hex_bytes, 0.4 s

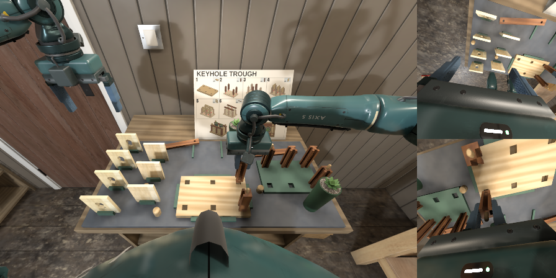R 105 422 310, 0 100 0, -100 0 0, 24. L -294 246 365, 0 100 -1, 100 0 0, 110. Base. Head 0 45. Camera 556, 0 71 71, 100 0 0

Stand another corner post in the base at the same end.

8057F687A800800800FFF800800800800800800000800800800800800
